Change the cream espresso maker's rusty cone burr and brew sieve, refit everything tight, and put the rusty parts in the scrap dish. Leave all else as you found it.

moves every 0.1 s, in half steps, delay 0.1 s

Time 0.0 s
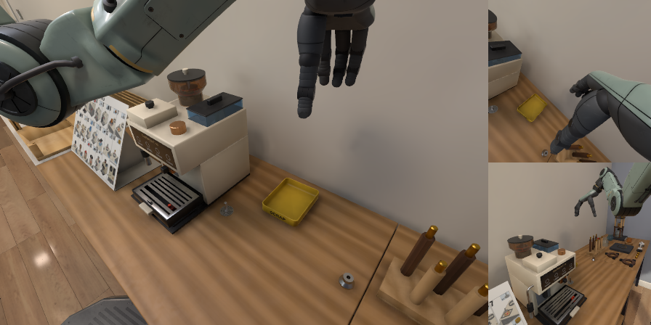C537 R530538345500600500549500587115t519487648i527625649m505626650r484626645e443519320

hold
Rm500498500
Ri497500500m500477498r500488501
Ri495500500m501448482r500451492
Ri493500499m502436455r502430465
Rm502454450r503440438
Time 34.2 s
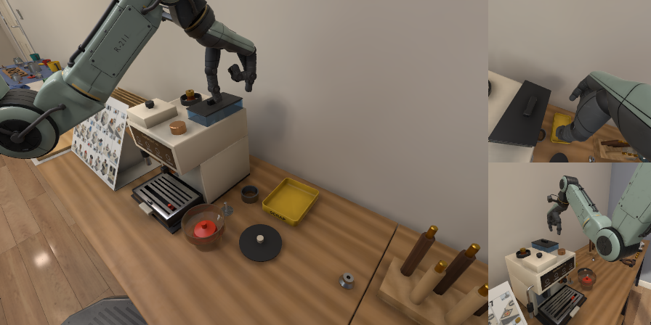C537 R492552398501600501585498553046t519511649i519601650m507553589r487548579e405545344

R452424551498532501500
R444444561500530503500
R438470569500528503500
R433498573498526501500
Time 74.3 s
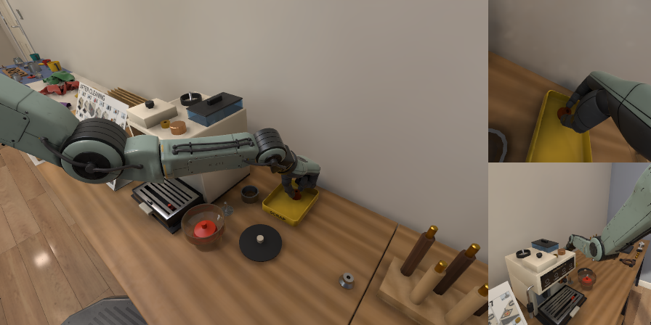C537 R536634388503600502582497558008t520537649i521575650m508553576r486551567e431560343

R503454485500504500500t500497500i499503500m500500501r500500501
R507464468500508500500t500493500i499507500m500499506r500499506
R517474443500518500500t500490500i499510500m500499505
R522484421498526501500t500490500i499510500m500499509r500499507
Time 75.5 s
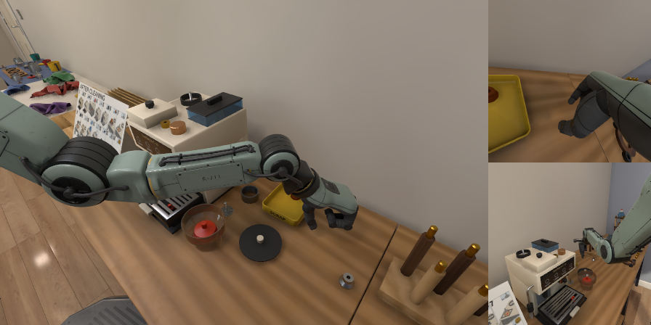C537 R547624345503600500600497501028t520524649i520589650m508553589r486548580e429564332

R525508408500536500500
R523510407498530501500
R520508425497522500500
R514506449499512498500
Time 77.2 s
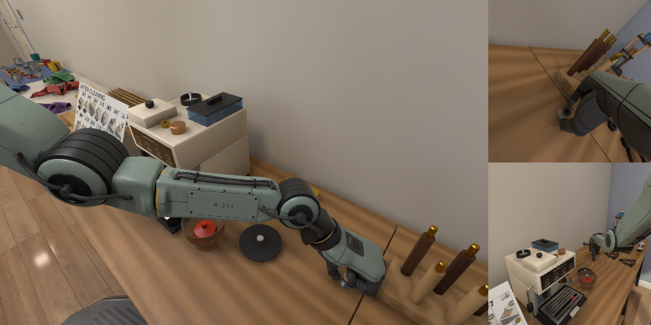C537 R553636319503600499596497472019t520530649i520582650m508552590r486548580e438556324

Rt500504500i500496500
Rt500504500i500496500
Rt499504500i500495500
R500502503t499504500i500495500
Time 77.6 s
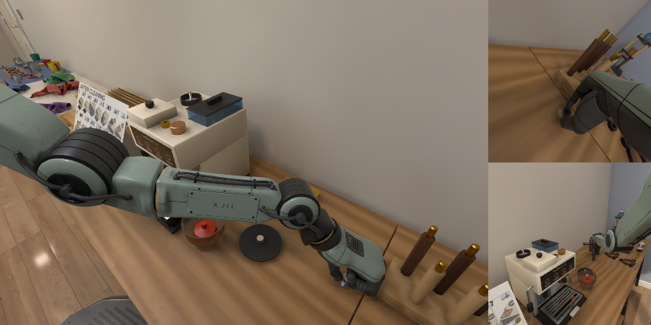C537 R553635319503600499596496472011t520534649i521577650m508552590r486548580e438556324

Rt500504500i501495500
R500500500t500501499i500498499
Rt501506498i501494498m500500498r500500499
Rt501511497i501490497m500499496r500500496
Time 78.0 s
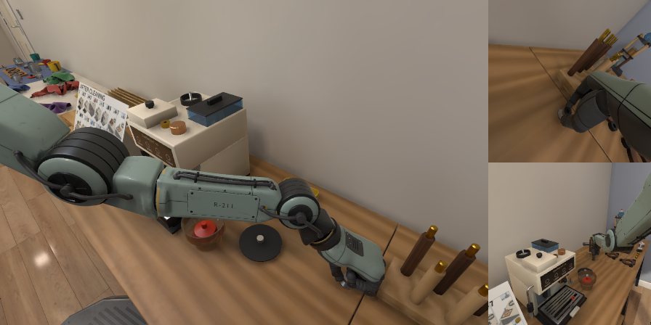C537 R553636319503600499596496473007t519536649i521573650m508552590r486548580e438556324

R500500500t502513497i502489497
Ri502489497m500500496r500500496
Ri502488497m500500496r500500497
Rt502512497m500500496r500500497
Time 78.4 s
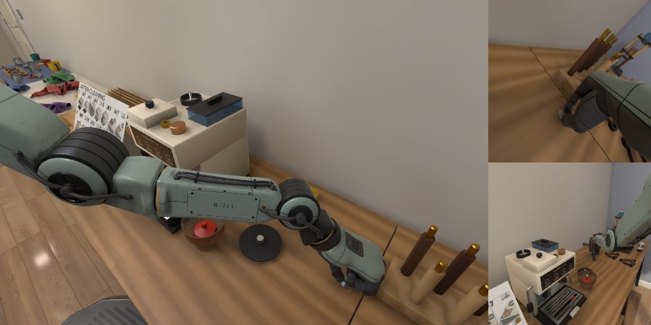C537 R553636319503600499596496473005t519538648i522572650m508552585r486549575e438555324

Rm500500496r500501497
hold
R500492500m500500496r500501497e500490500
R500478500e502476499
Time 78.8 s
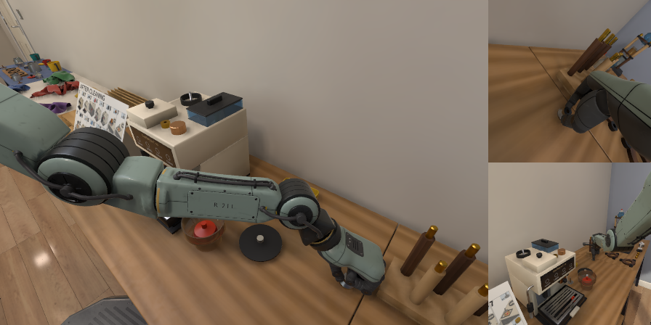C537 R553636319504600499596496472005t519538648i522572650m508552581r486549572e438555324

R500460500m500501497r500501497e500464500
R500448500e497460500
R498446501e497460500
R498454501m500501499r500501499e500458500
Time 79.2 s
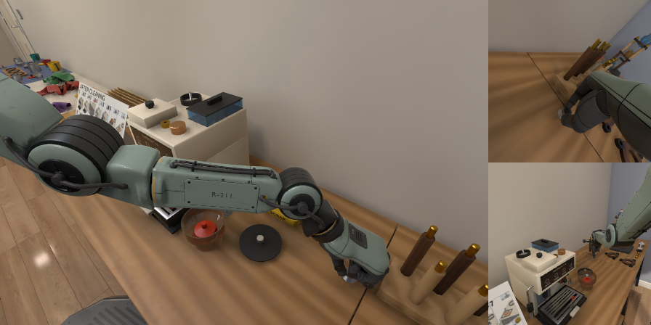C537 R554628319504600499596496472006t519538648i522572650m508553577r486550568e438549324

R500458500e500458500
R500460500e500460500
R499458498e500460500
R499458498e500458500
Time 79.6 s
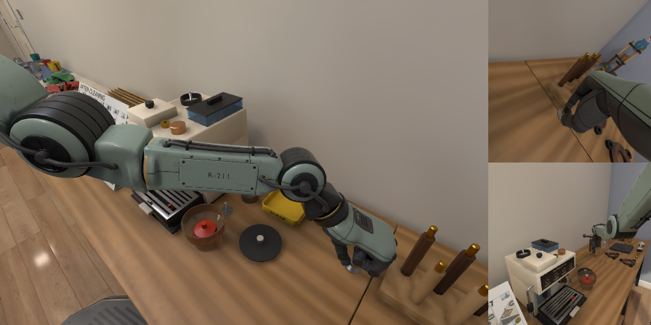C537 R553619319504600499596496472006t519538648i522572650m508554576r486551568e438540324

R500464500e503456500
R498478501e506460500
Re504480499
R500500500
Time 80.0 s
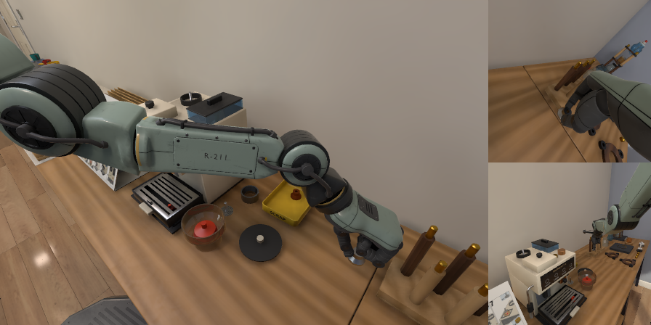C537 R553611319503600499596496472006t519538648i522572650m508554576r486551568e438531324

hold
hold
hold
R486484517500496500500t503512497i501489496
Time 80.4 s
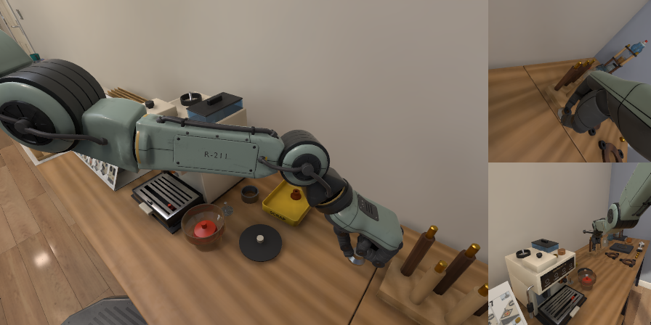C537 R553611319503600499596496473006t519538648i522572650m508554576r486551568e438530324

R472470535500494500500
R461462546500492500500
R456458550500492500500
R451454557500488500500
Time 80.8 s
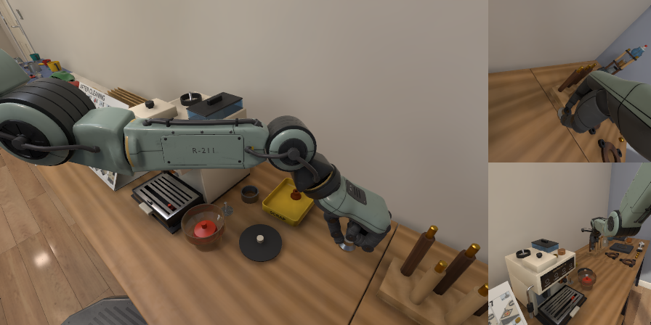C537 R548606325504600499597496476006t520537649i521572650m508554576r486551568e430538326

R447448564500484503500
R442446570500482503500
R439444573501480502500
R439446573501478502500
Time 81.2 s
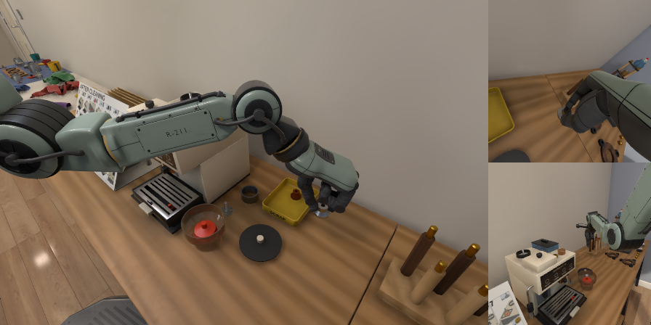C537 R537595339504600499599496487006t520537649i521572650m508554576r486551568e418546330

R440446575501476502500
R442446573500476503500
R440446575500474503500
R437448574501474502500
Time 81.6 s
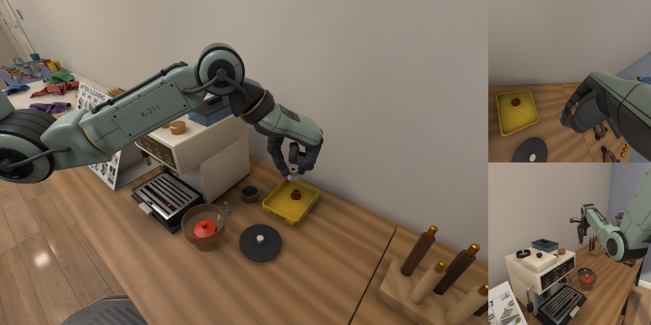C537 R523583355504600500600496504006t520537649i521572650m508554576r486551568e410551334

R439448573501474502500
R439450573501472502500
R438450576500472503500
R438452576500472503500
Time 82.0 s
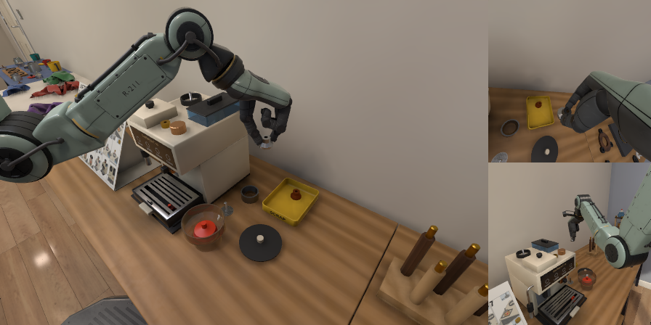C537 R510571371505600501597495524006t520537649i521572650m508554576r486551568e404553337

R437452577501472502500
R437454577501472502500
R437456577501472502500
R437458577500472503500
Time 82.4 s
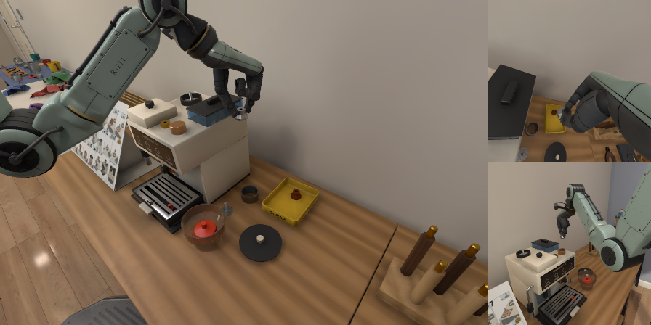C537 R496561387504600501590496543006t520537649i521572650m508554576r486551568e402553341

R437460580500474503500
R435462581501474502500
R434464583501476502500
R434470583501478502500
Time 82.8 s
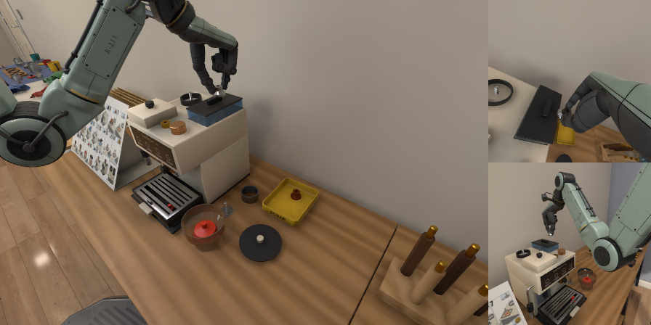C537 R483553402504600501581496558006t520537649i521572650m508554576r486551568e402552347

R434478583501478502500
R434488580501480502500
R439502573501484502500
R448520562501488502500
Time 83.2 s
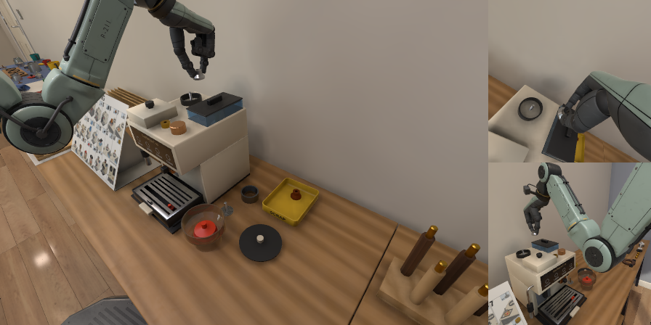C537 R467548422503600502569496573006t520537649i521572650m508554576r486551568e400550355

R460540549501490502500
R473550533500492500500
R485548516500494500500
R494538505501496502500
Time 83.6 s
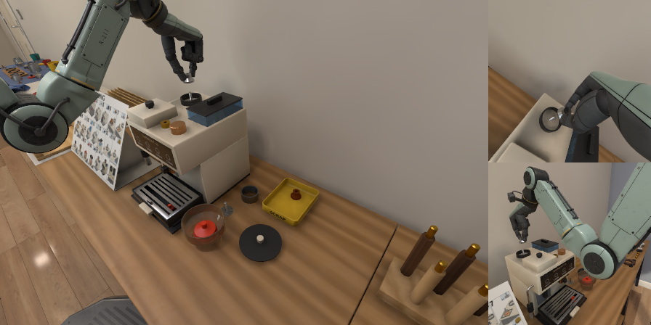C537 R457555434503600502563497578006t520537649i521572650m508554576r486551568e394552357

R500518500
hold
hold
hold
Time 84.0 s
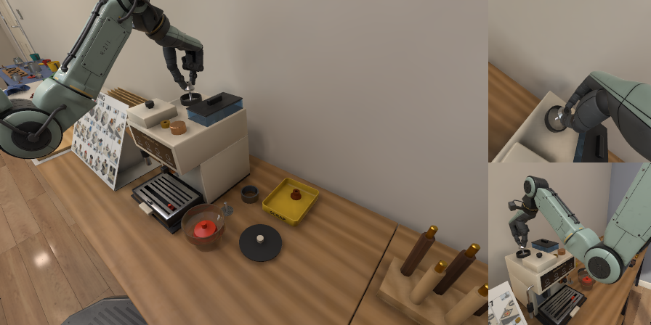C537 R457560434502600502561497579006t520537649i521572650m508554576r486551568e392553355

hold
R499502498
R499504498
R500506500
R500508500
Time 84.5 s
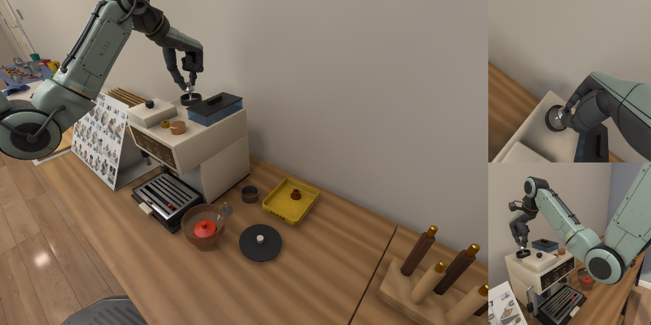C537 R456561434502600503561497579006t520537649i521572650m508554576r486551568e392553354

R500510500
R500510500
R500510500
R500510500
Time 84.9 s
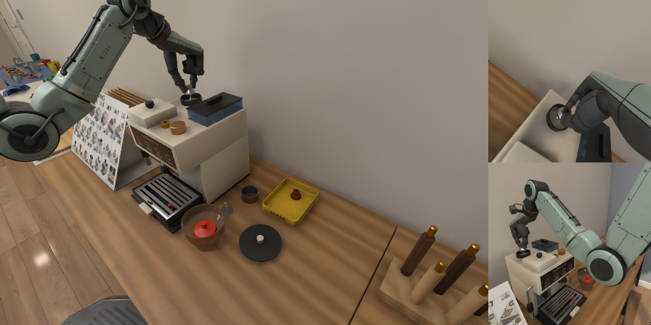C537 R456563434502600503561497579006t520537649i521572650m508554576r486551568e391554353

R500510500
R500510500
R500510500
R500510500
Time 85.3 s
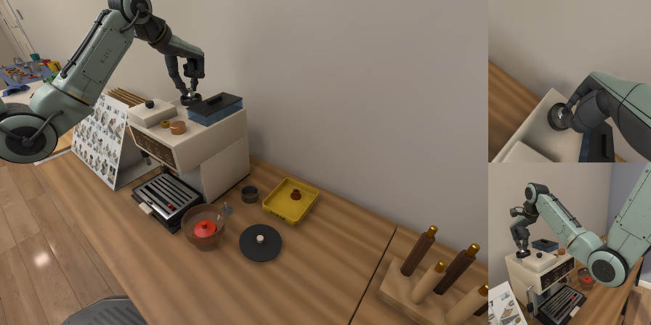C537 R457566434502600503561497579006t520537649i521572650m508554576r486551568e391554353

R499508498
R499508498
R500508500
R500510500
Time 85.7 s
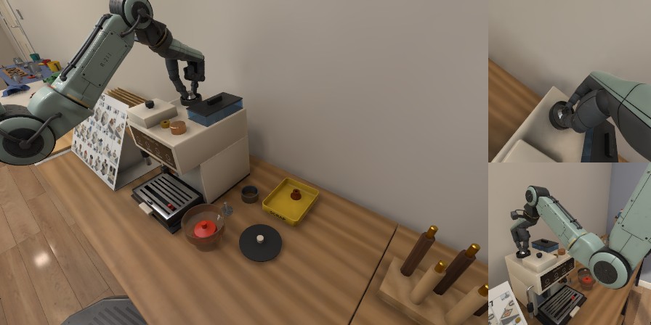C537 R456568434502600502561497579006t520537649i521572650m508554576r486551568e390555352

R500510500
R500510500t501512496
R500510500
R500508500
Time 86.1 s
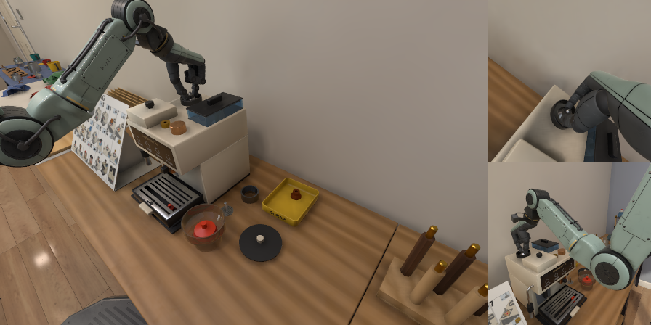C537 R457570434502600503561497579006t520538648i521572650m508554576r486551568e389555351

hold
hold
R500504500t501507498i501494498
Rt500501500i500499500
Rt500499500i500501500
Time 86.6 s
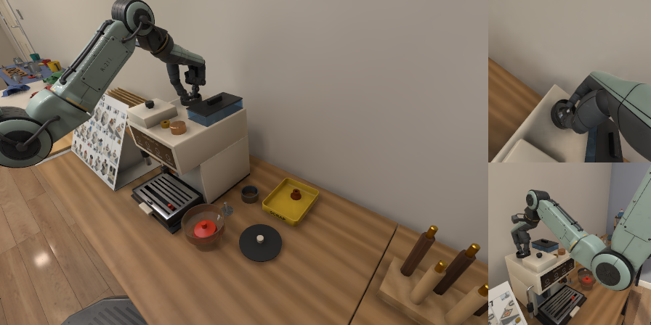C537 R457571434502600503561497579007t519537648i521572650m508554576r486551568e389555351

R500498500
R500478500t500499500i500501500
R499456498t500499500i500501500
R497452490t500496500i499504500
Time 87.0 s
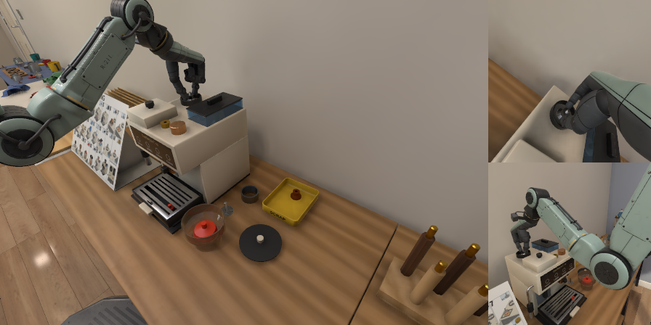C537 R456568434502600503561497579009t519535648i521574650m508554576r486551568e389555351

R495460478t500492500i498510500m500498504r500498505
R490470461t500489500i498512500m500499504r500497508
R485476442498500501500t500490501i499512500m500499509r500497508
R481484425m500501506r500499507
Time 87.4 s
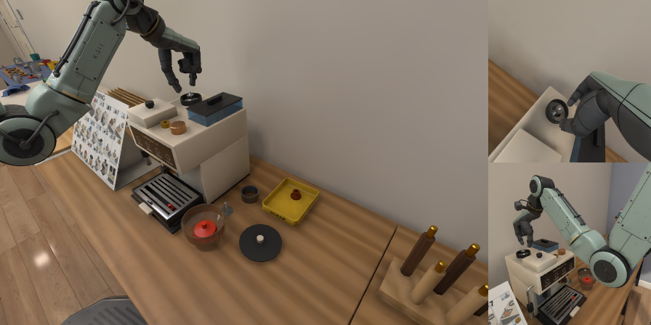C537 R455560429502600503562497579020t519528648i520583650m508553579r486549572e391555351

R479492413497500503500t500498500m499500507
R478502409m499500505
R477508412496498501500m500500503r500500501
R481514422m500500502r500500501
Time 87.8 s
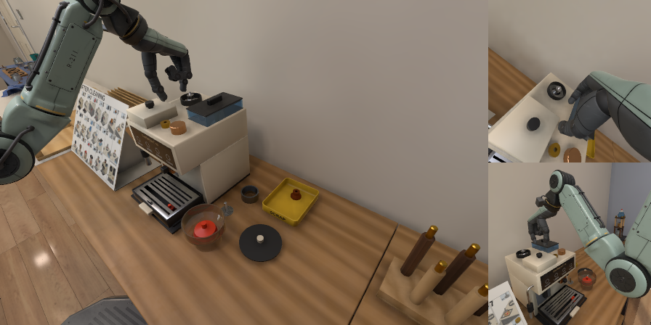C537 R450558409501600502562498579029t519523649i520590650m508552588r486548579e385558342

R484516435497500503500
R490518454
R492518472
R497514487
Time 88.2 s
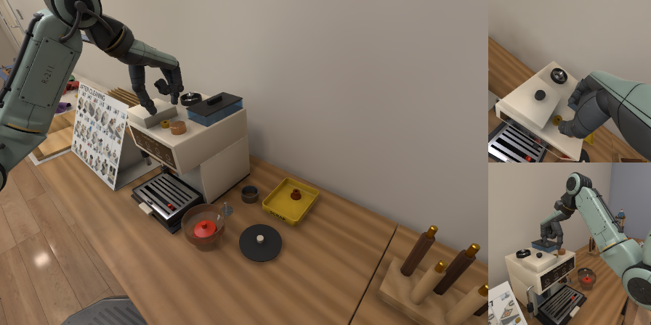C537 R447562396500600501561499579029t519523648i520590650m508552589r486548580e378560334

hold
hold
hold
R499520498t500503500i500496500
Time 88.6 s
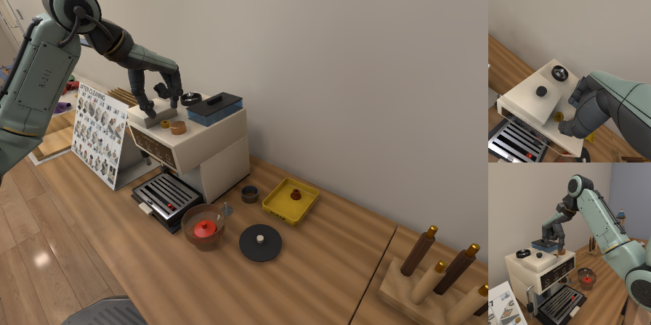C537 R447563395500600500561500579029t519523648i520590650m508552589r486548580e376560332

R496540498t500504500i500494500
R496542498t500504500
R500532500t500504500i500494500
R500520500t500503500i500494500
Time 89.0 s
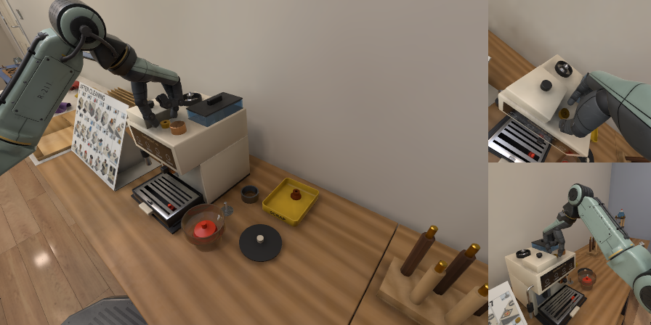C537 R446570395500600500561500579023t519527648i520585650m508552589r486548580e372561330

Rt500503500i500494500
Rt500504500i501494500
R500500500t500504500i501494500
Rt500504500i501494500
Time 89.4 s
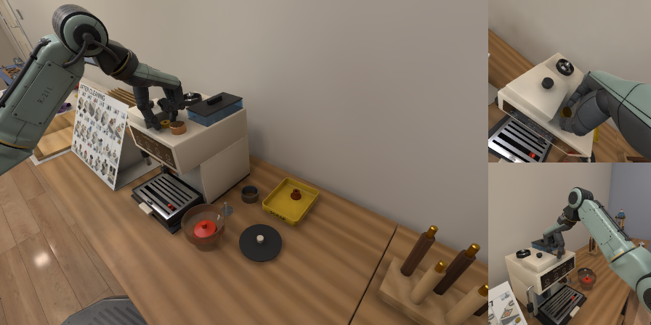C537 R446572395500600500561500579015t519531649i521578650m508552589r486548580e371561329

Rt500504500i500494500
Rt500504500i500494500
R500502500t500502500i500497499
Rt501507498i501493497m500500498r500500498
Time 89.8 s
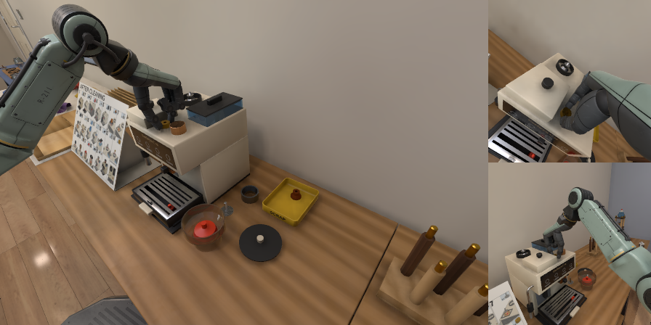C537 R446572395500600500561500579011t519533649i521573651m508552589r486548580e371561329

Rt501512497i502489496m500500496r500500496
Rt501513497i502487496
Rt501513497i502487496m500500496r500500496
Rm500500496r500500497
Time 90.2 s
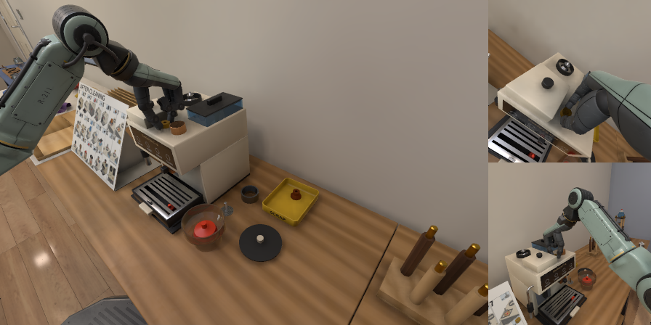C537 R446572395500600500561500579009t519534649i521572650m508553586r486548576e370561329

Rm500500496r500500497
R500500500m500500496r500501497
R500490500
R500476500m500500496r500501497
